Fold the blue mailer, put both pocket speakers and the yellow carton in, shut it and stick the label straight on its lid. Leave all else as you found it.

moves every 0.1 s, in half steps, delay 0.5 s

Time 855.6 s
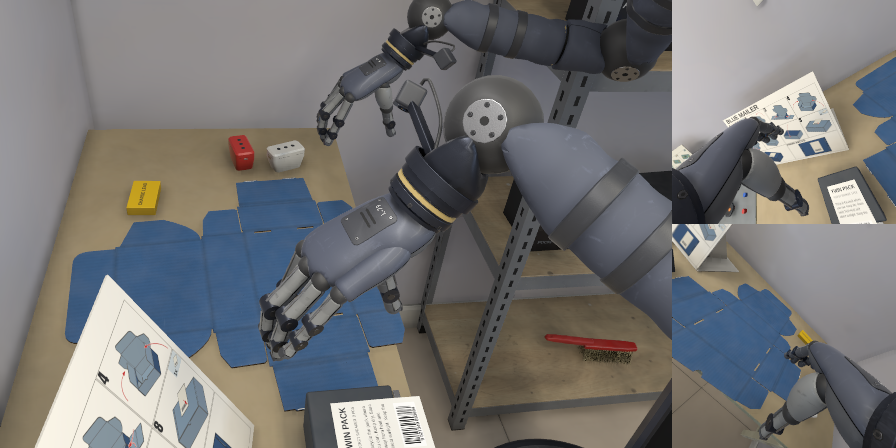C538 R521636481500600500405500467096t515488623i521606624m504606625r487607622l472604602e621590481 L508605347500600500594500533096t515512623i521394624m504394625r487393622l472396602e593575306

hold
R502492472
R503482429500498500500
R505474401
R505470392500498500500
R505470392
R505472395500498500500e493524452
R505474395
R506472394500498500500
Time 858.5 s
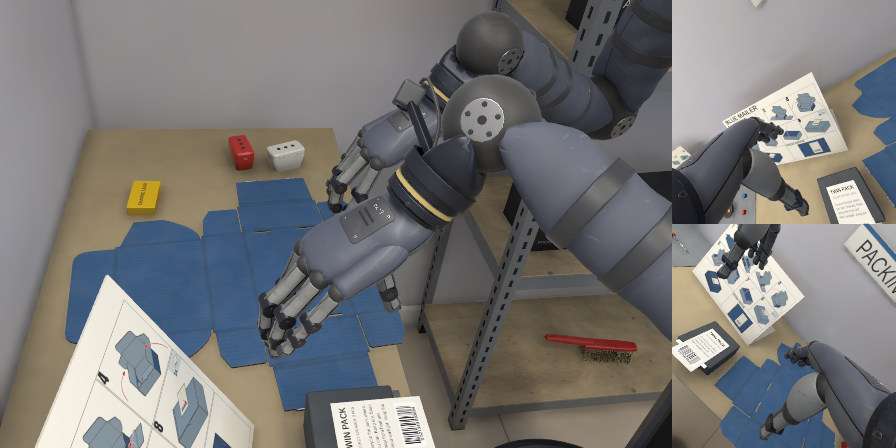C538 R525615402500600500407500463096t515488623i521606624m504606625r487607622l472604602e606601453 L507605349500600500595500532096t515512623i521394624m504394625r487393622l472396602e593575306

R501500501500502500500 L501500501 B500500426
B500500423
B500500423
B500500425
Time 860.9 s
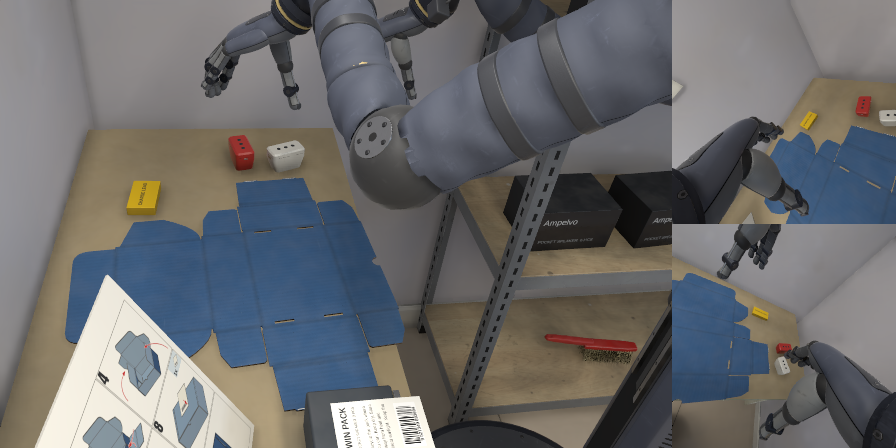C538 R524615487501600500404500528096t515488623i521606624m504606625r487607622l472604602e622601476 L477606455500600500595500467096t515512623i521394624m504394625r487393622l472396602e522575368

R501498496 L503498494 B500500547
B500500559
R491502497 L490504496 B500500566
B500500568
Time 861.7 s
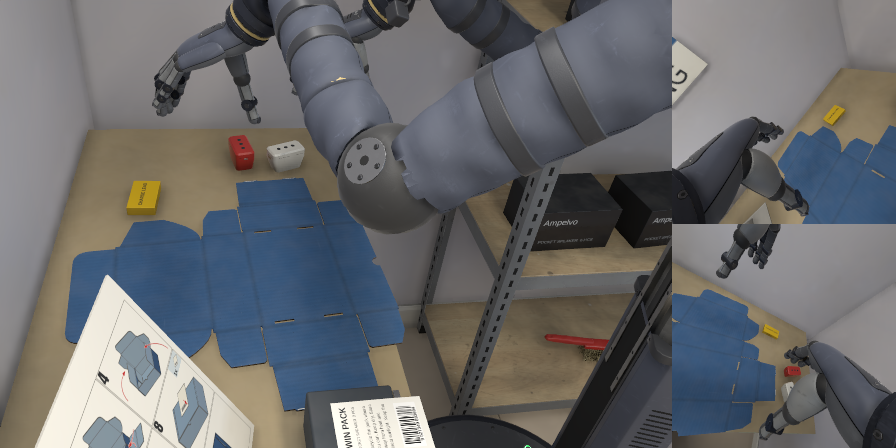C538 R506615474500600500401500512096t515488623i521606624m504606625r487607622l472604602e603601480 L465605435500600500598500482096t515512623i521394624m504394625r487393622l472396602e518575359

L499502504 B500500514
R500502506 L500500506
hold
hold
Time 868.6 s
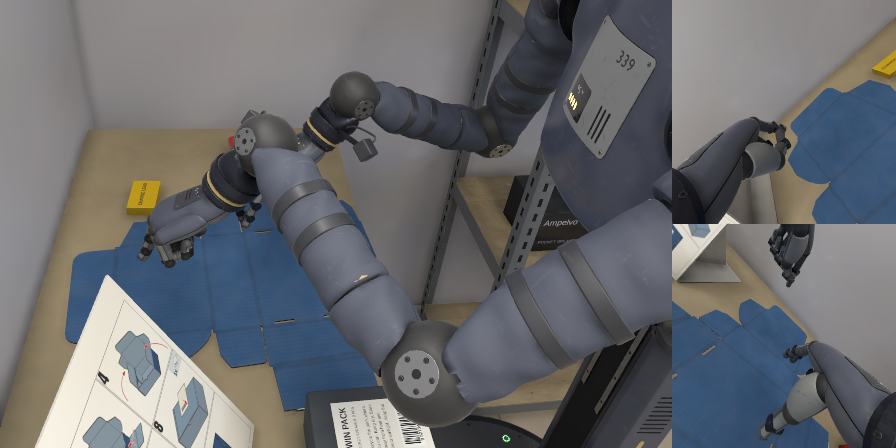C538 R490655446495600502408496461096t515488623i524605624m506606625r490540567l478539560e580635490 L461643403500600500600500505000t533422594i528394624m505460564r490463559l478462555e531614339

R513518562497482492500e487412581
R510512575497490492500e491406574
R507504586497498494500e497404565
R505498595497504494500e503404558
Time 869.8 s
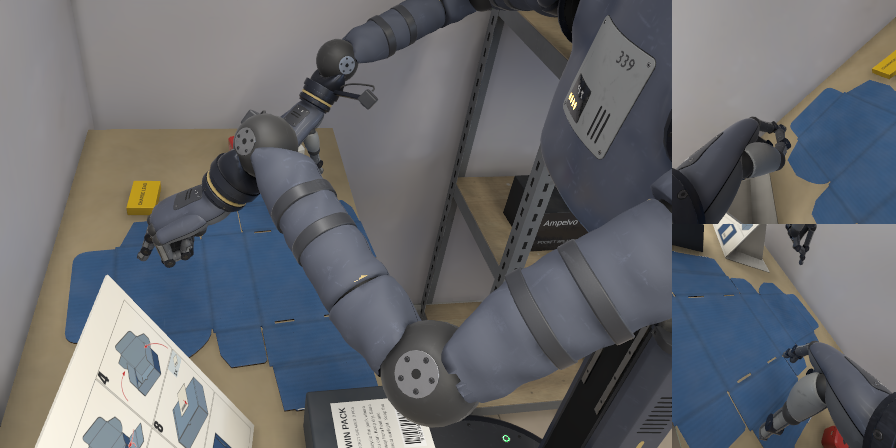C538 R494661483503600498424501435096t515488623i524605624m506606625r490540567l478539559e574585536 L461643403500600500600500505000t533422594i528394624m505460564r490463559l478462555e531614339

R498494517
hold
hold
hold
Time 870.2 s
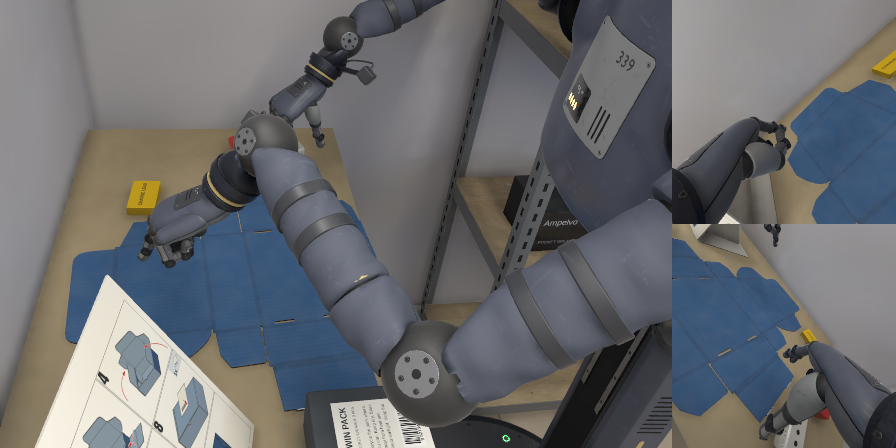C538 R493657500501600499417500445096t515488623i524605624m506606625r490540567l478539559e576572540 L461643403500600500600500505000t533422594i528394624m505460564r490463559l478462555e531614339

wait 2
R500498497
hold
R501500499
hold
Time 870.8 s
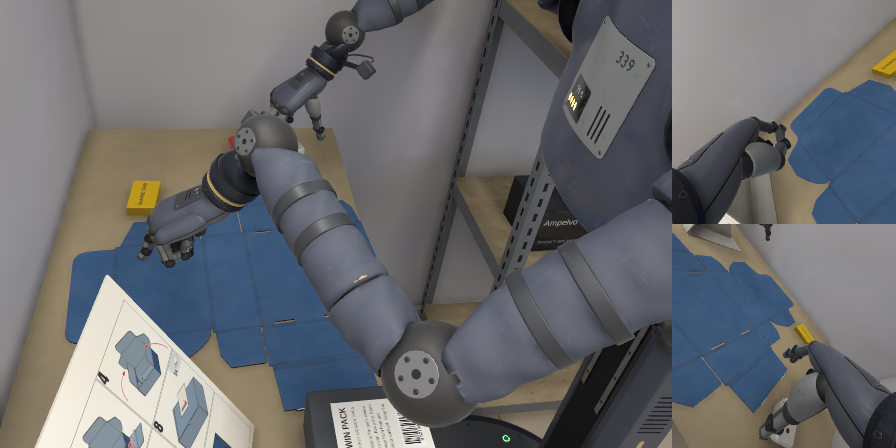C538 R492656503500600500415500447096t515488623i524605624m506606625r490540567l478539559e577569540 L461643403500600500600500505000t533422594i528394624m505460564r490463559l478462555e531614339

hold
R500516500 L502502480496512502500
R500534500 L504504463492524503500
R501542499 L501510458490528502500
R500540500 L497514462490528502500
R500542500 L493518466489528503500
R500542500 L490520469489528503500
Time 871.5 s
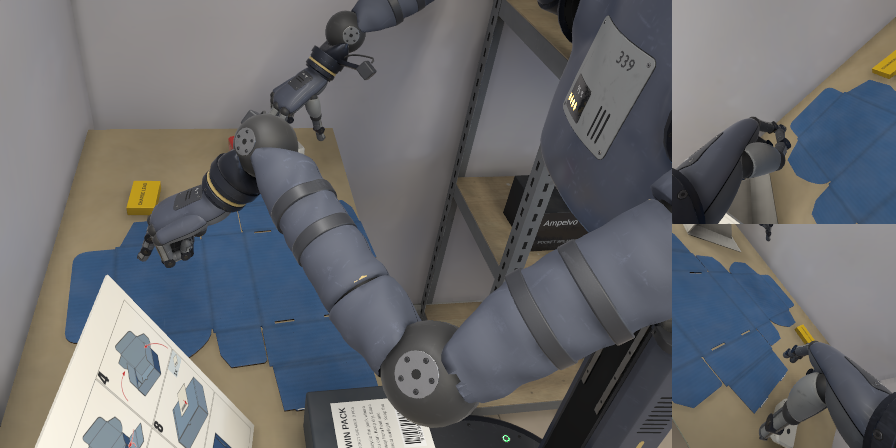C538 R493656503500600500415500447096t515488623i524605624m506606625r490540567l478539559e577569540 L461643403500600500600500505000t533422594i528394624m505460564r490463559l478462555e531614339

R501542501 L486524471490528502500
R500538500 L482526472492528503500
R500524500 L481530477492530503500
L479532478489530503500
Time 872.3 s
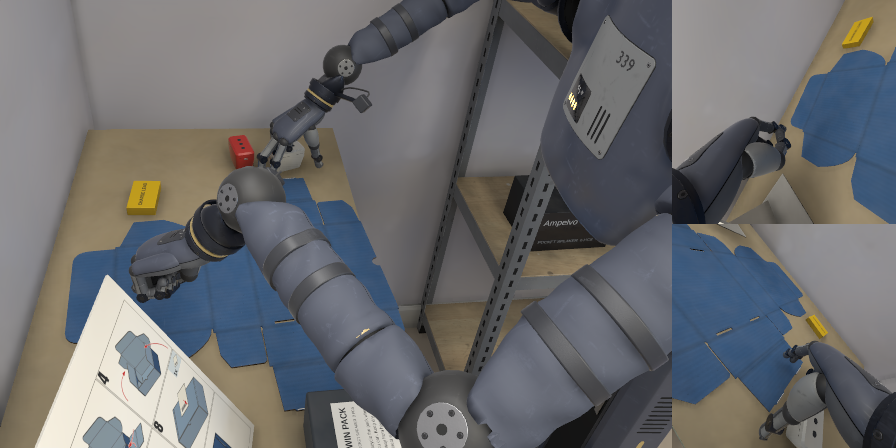C538 R493672503500600500415500447096t515488623i524605624m506606625r490540567l478539559e575581538 L458650388493599487594502465000t533422594i528394624m505460564r490463559l478462555e534612322

L462574503496500504500l500500499e490508543
L458578504496498504500e488506551
L472550504
L490518502
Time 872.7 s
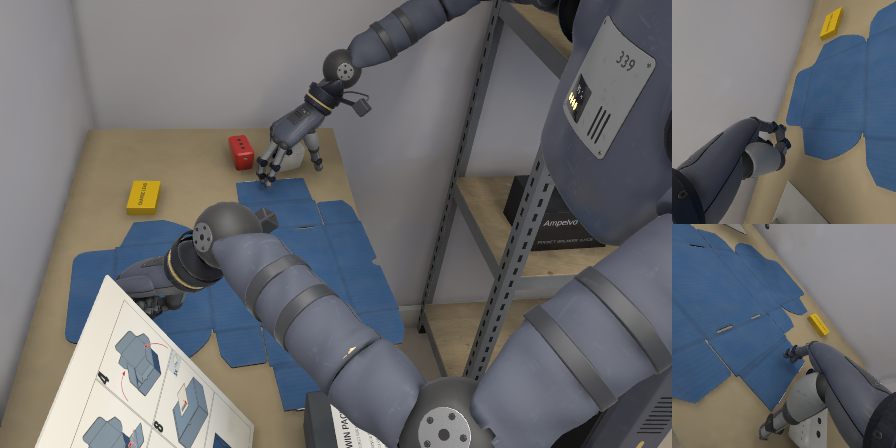C538 R493673503500600500415500447096t515488623i524605624m506606625r490540567l478539559e575581537 L453658384488597481584500446000t533422594i528394624m505460564r490463559l478462555e533610320

L499500499500500503500
hold
hold
L497510506
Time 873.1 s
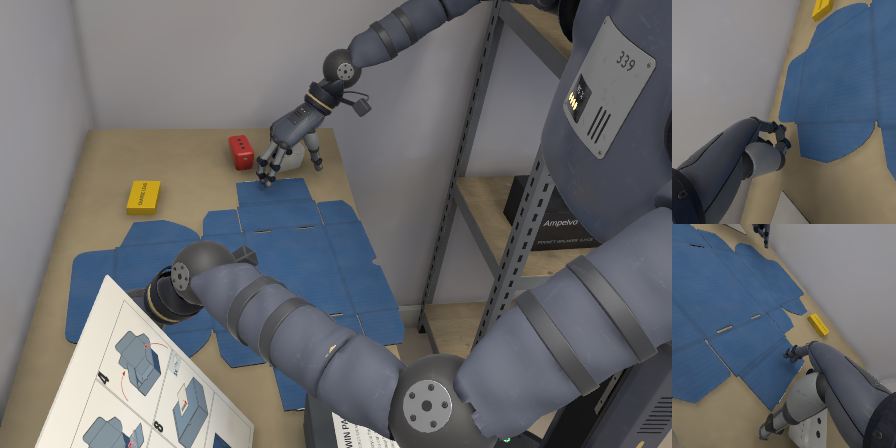C538 R493673503500600500415500447096t515488623i524605624m506606625r490540567l478539559e575581537 L445672383484596477583500444000t533422594i528394624m505460564r490463559l478462554e531611328

L496520510
L502516513498502496500
L509504514498506493500
L513496515498506493500i501497498
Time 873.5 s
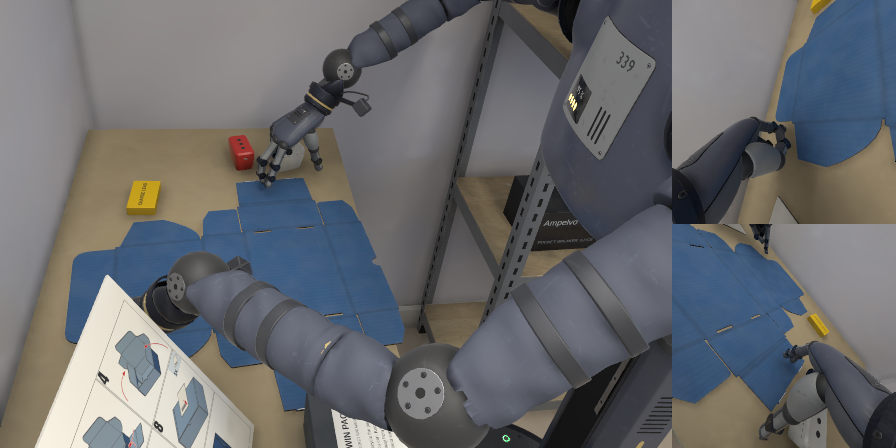C538 R493673503500600500415500447096t515488623i524605624m506606625r490540567l478539559e575581537 L443675383483596477583501444000t533422594i528394624m505460564r490463559l478462554e531611330

L519496515500506492500i501496498
L522496515498506490500i502496497
L525496515497508492500i502495496
L527496517497508492500
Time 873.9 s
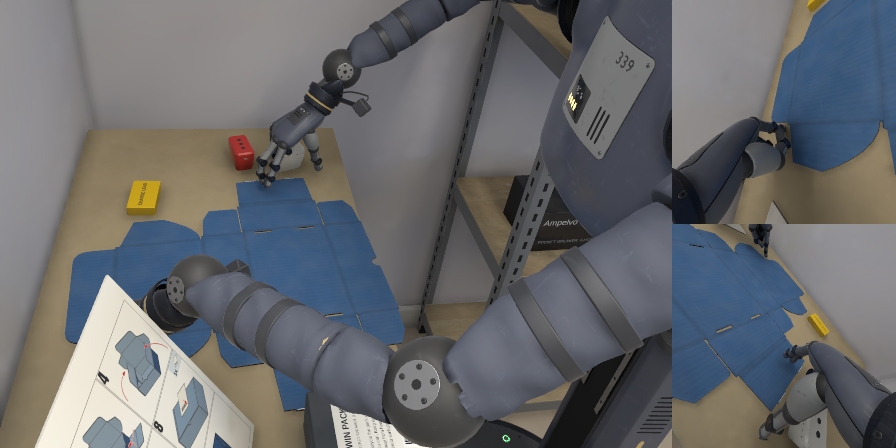C538 R492673503500600500415500447096t515488623i524605624m506606625r490540567l478539559e575581537 L443678385484596476583500444000t533422594i528394624m505460564r490463559l478462554e531612333

L530498515498506490500i502497496
L533498514500506492500i502498496
L533498514500506492500i501500498
L522496509i501500498
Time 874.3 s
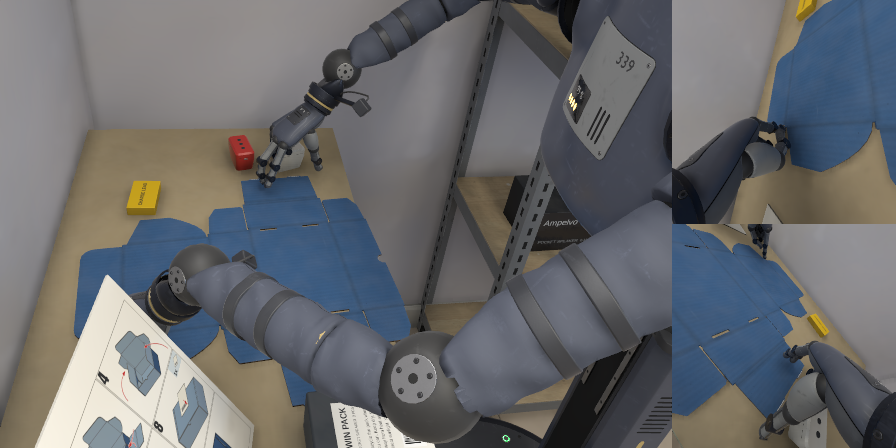C538 R492673503500600500415500447096t515488623i524605624m506606625r490540567l478539559e575581537 L447677388489596476580494440000t533422594i528393624m505460564r490463559l478462554e530611333

L509498503499502499500i500501500
Li500498501
L499500499
R501502499 Li499501503
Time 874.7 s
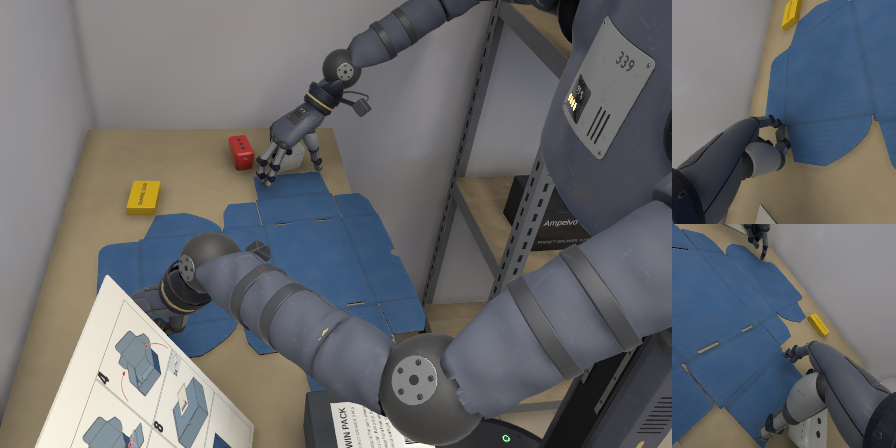C538 R492673503500600500415500447096t515488623i524605624m506606625r490540567l478539559e575581537 L453676391494597475576489436000t533422594i529389619m505460564r490463559l478462554e530612332

R508510497499502499500 L497496494500500497500
R517520497499504499500 L495492490i499504503
R515524498500504500500 L495490487500502497500i500502501
R510524498 L497490489
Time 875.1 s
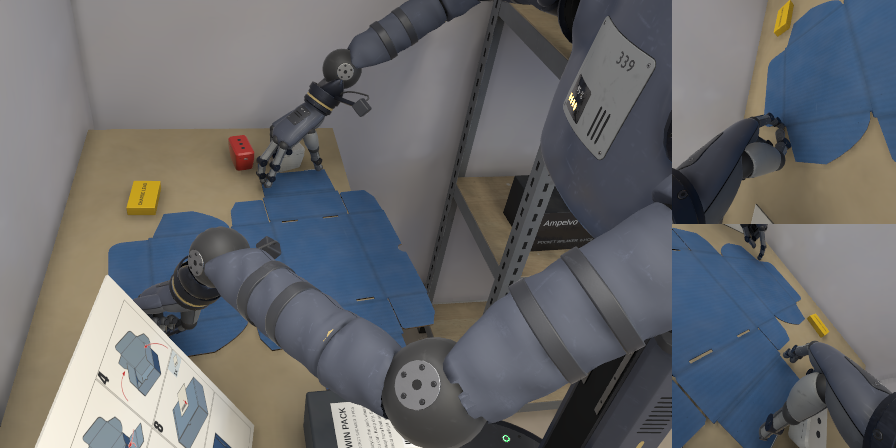C538 R493673503500600500415500447096t515488623i524605624m506606625r490540567l478539559e575581537 L456676393495597475575487435000t533422594i529389618m505460564r490463559l478462554e531612332

L498494493
R504510501 L500498497
R501510501
Rm501500501
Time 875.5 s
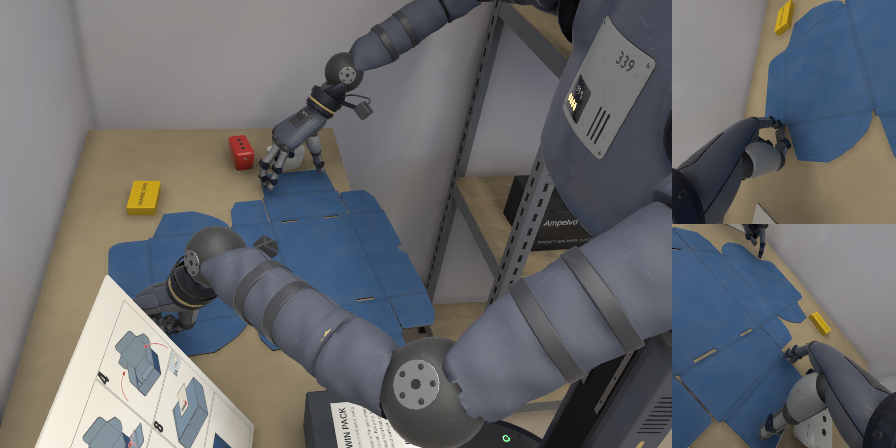C538 R494676503500600500415500448096t515488623i524605624m506606625r490540567l478539559e575582537 L456675392496597475574486435000t533422594i529390621m505460564r490463559l478462554e530611332

R501512501 L499502501
R501524501 L497508500
R500536500 L497514500
R503538500 L497518503
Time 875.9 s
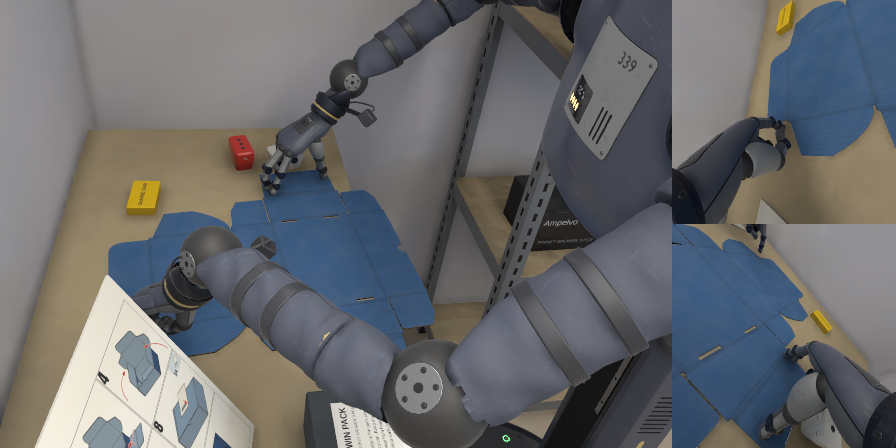C538 R495678503499600499414498449096t515488623i524605624m506607625r490540567l478539559e576583537 L456674390497597475574485434000t533422594i529391622m505460564r490463559l478462554e530610330

R504538501t499503501 L496518504499500499500
Rt500505502m500504502 L498512511500500494500
Rm500505502 L502506518501500490500
Rt500506502 L504506523501500490500i501499500
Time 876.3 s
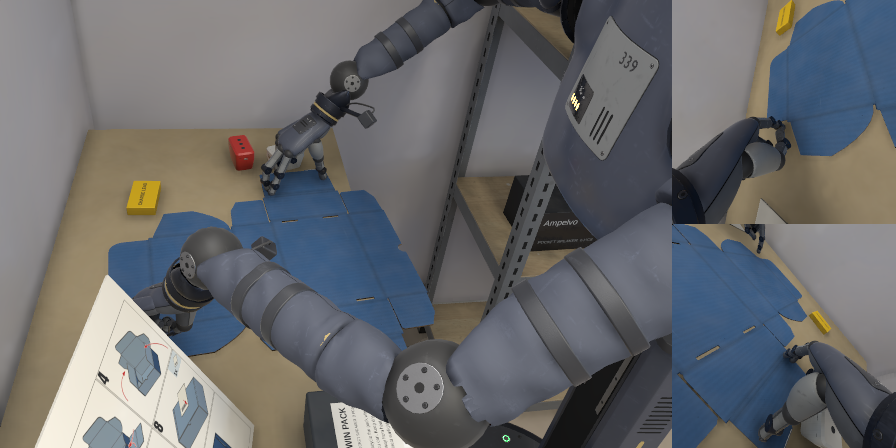C538 R495678503497600499414497449096t515486622i524605624m507605624r490540567l478539559e576583537 L456674390496597475574486434000t533422594i529391622m505460564r490463559l478462554e530611330

Rt500507502m499506502 L504504523501500490500
Rt500508503m499507502 L501502517501500487500
L498496514501502487500
Rt500509503m499508502 L499482513502502489500i504498499
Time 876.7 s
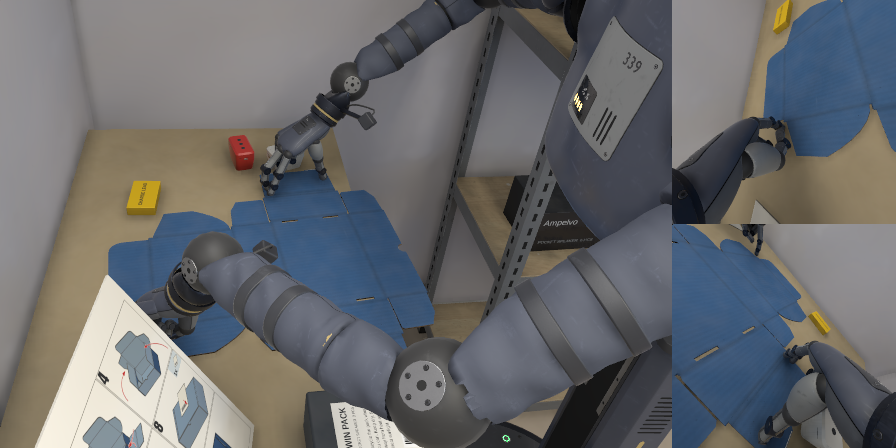C538 R494678502496600499414496449096t515484622i524605624m507603624r490540567l478539559e575584536 L457676391498597476573485434000t533422594i528391622m505460564r490463559l478462554e530611332

Rm499509501 L499464513502502489500
Rt500510503 L502452513i507498498e485478489
Rm499510501 L506448514501504493500i508498499
Rt500510503 L513446515503504491500i509498499
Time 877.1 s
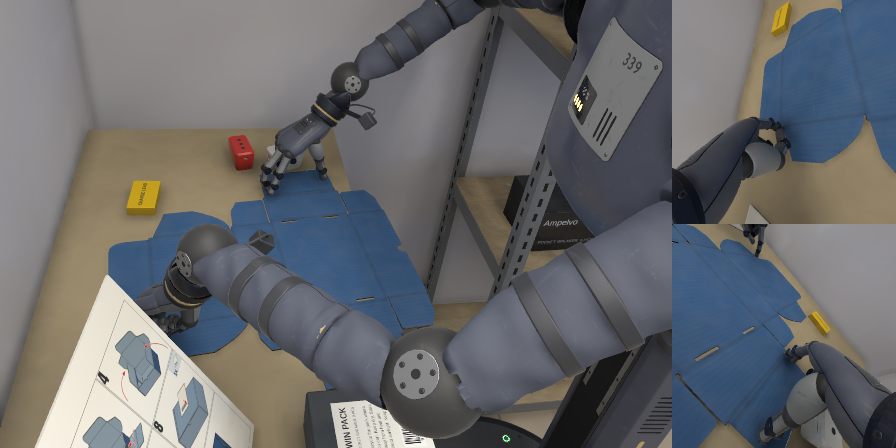C538 R494678502496600499414496449096t515485622i524605624m507603625r490540567l478539559e576584537 L458676393505597477573481434000t533422594i525391622m505460564r490463559l478462554e529611335

Rt500510503m499511500 L519448518503504491500
Rt500511503 L523452522503504491500i510499499
Rm498511499 L526460522i511499499
Rm498512499 L519476521503506494500
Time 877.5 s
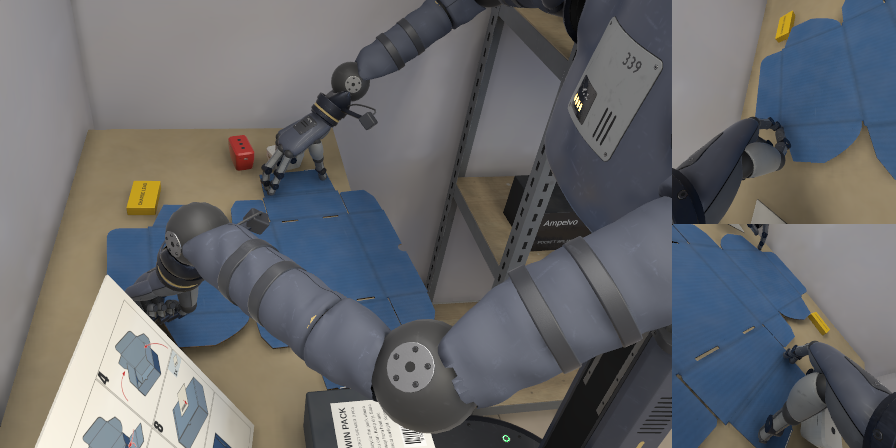C538 R494678503495600499414496449096t515486622i524605624m507604625r490540567l478539559e576584537 L459667393510597478572478435000t533422594i524391621m505460564r490463559l478462554e527607334

Rt501511503 Li512499499
Rt502511503 Li513499499
hold
R503536503t503513504m500501500 Li512498498
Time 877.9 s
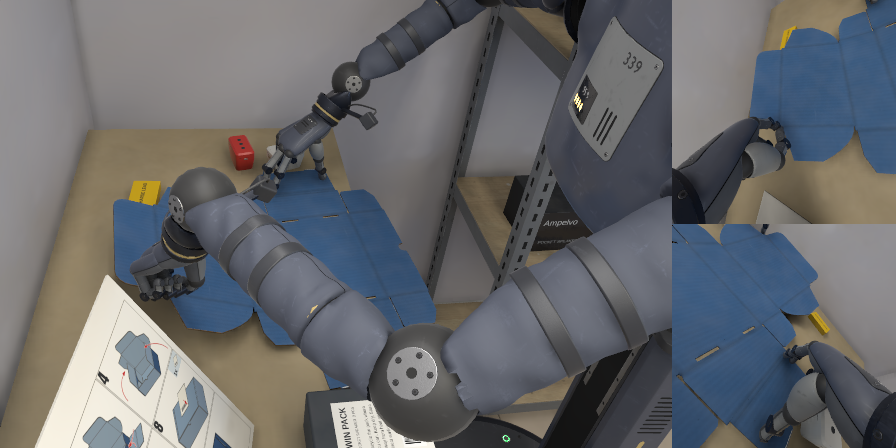C538 R495678503495600499414496449096t514486622i524605624m507604626r490540567l478539559e576584537 L463656394513597479572476435000t533422594i524391621m505460564r490463559l478462554e526605330

Rm501496501 Li513497498
Rt503515504m501494501
Rt503515504m501492501 L493508504i514497498
Rt504516504i499499500m501490501 L471516478i514496497
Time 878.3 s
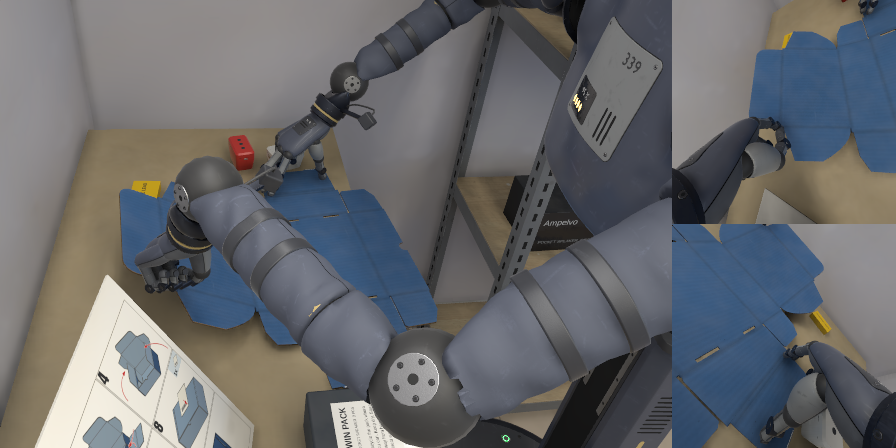C538 R494679502498600500414498449096t513484622i524606624m505615625r490540567l478539559e575584537 L464653394514597480572476435000t533422594i525391622m505460564r490463559l478462554e526604329

Rt504516505m501489502 L454536465i512496497
Rt504517505m501488502 L449570469i500499499
Rt503517505m501487502 L460590487500502497500i493501502
Rt503518505i498497501m501485502 L479588505i492502502
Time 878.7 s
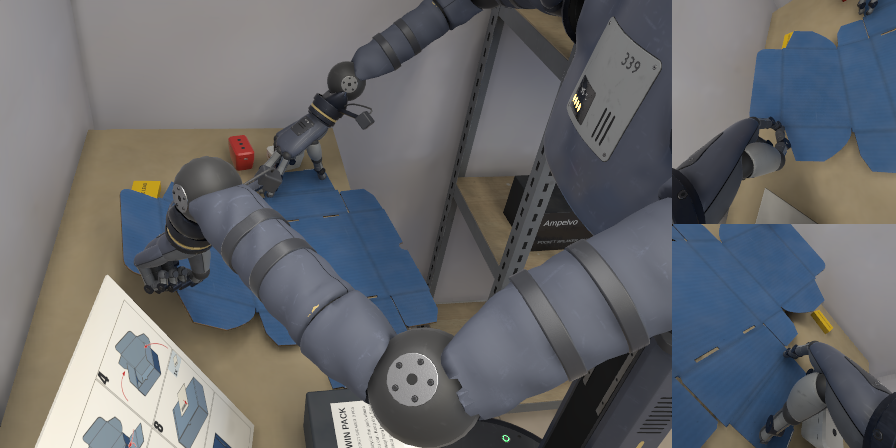C538 R494679502499600500414499449096t514485622i524607624m505616624r490540567l478539559e575585536 L464654394514597480572476435000t533422594i527392622m505460564r490463559l478462554e526604329

Rm501486502 L492564514500500497500i493502501
R507534501i498497501m500486503 L497534509
Rt503519505i498496501m500485503 Li497500500
R509534503i498495501m500484503 L496504504
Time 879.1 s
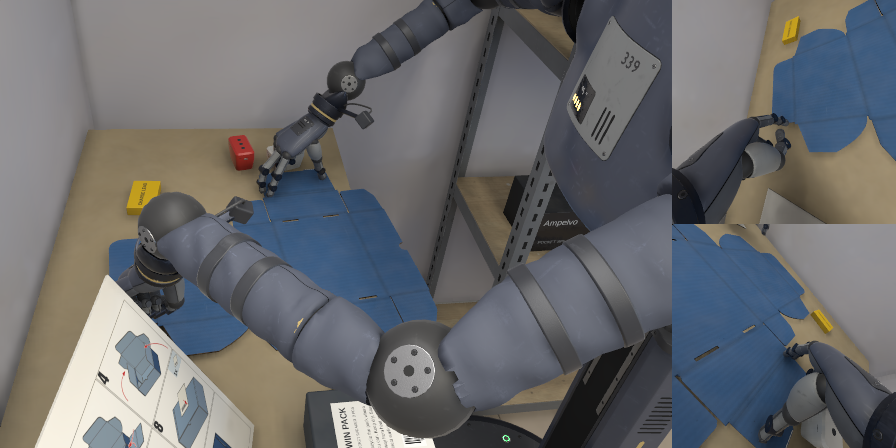C538 R494679503499600500414499449096t515486622i525607623m506613624r490540567l478539559e575585536 L456664388515597480570475433000t533422594i538389619m505460564r490463559l478462554e525604330

Rt503520505i498494502
Rt503521505i498493502m501483503
Rt503522506i498492503m501483503
Rt504523506i498490503m501482503
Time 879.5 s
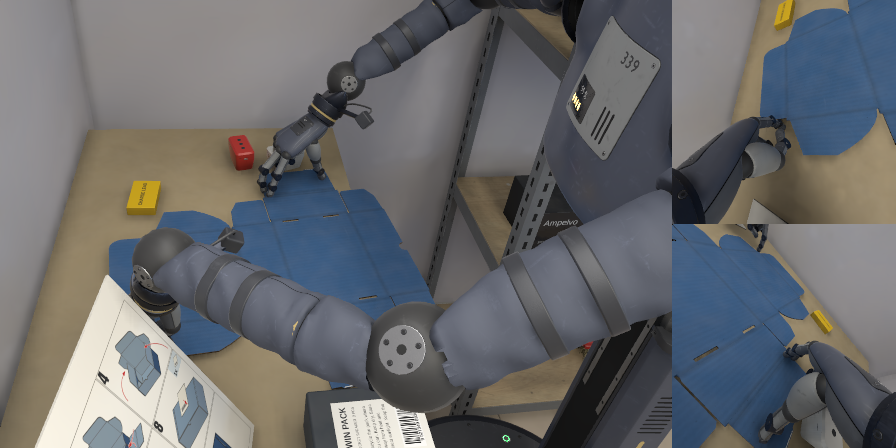C538 R494679503498600500414499449096t515485622i524606624m506611624r490540567l478539559e575585536 L455674388517597480570474433000t533422594i530391621m505460564r490463559l478462554e526606338

Ri498490503 L493504504
Rt503524506i498490502m501481503 L492504506
Rt503524506
Rm501481503
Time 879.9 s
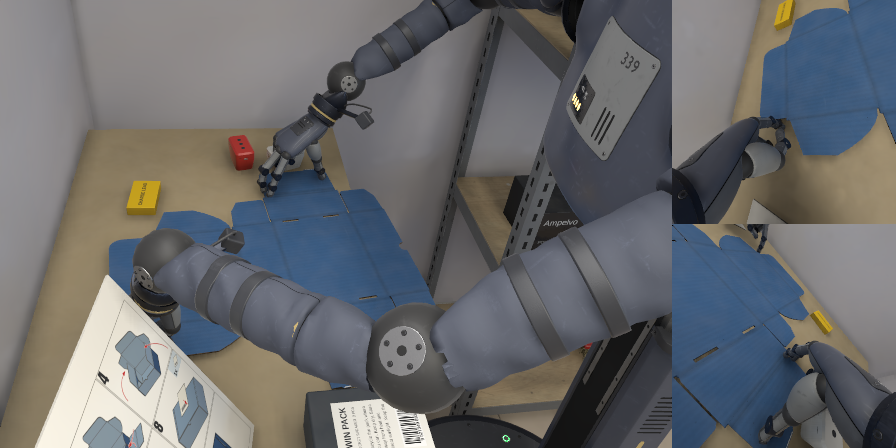C538 R494678502498600500414498449096t515484622i524605624m506610624r490540567l478539559e575585536 L455674389516597480570474433000t533422594i529390621m505460564r490463559l478462554e526606338

Rt503524505m501481502
Ri497490502
Ri497489503 L500506506501498499500
Ri497488503m501480502 L510508515503494494500
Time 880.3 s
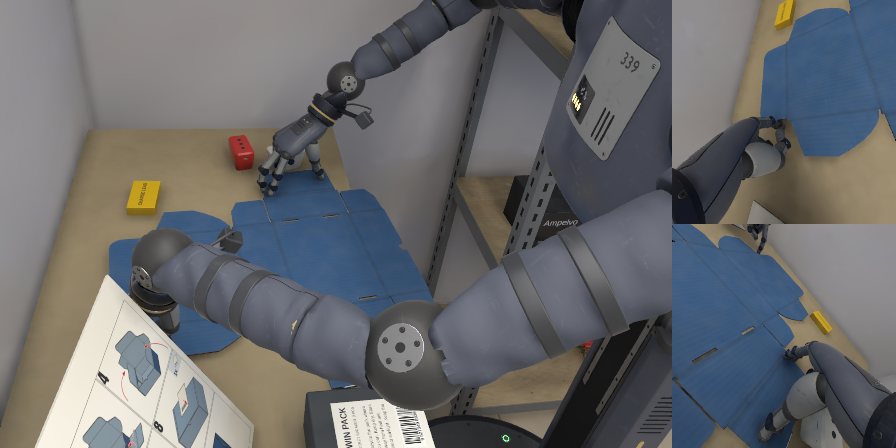C538 R493678502498600499414498449096t515486622i524603625m506608625r490540567l478539559e575585536 L454675389517597480570474433000t533422594i529390621m505460564r490463559l478462554e525606338

R511538505i498489502 L519508523505490491500
Ri498490502 L518504528507494490500
L511496524507498490500
Rm501480501 L506480522507502490500i503500500
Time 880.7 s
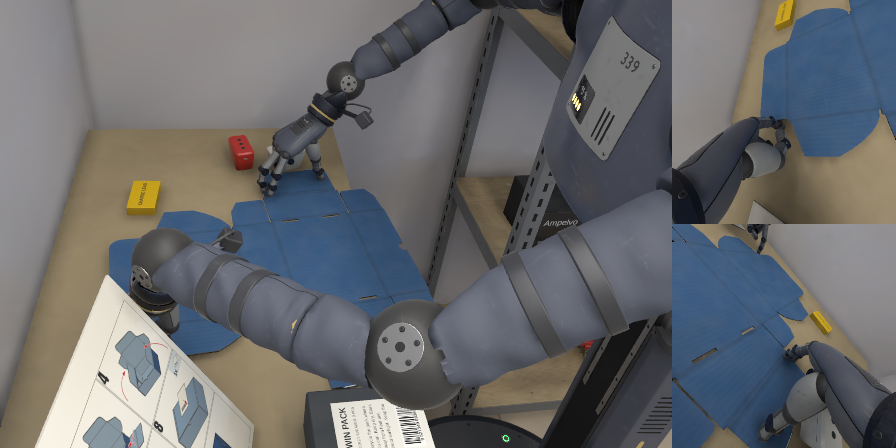C538 R493678502498600500414498449096t515487623i524602625m506608625r490540567l478539559e575585536 L454675389517597480570474433000t533422594i529390621m505460564r490463559l478462554e525606338

L505462518505502491500
L506450517507502490500e490482485
L509444517508504488500i507497499
L515438516511504485500i508497499
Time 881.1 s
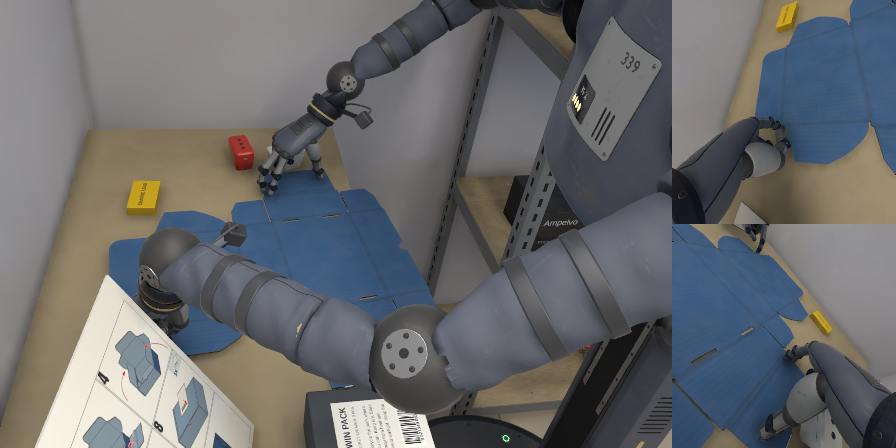C538 R493678502498600499414498449096t515487623i523601626m506607626r490540567l478539559e575585536 L458675392523596485572473436000t533422594i524391621m505460564r490463559l478462554e527608338

L516446518511504485500i509497499
L510470515507504490500i509497499
Rt503522505 Li510498499
hold
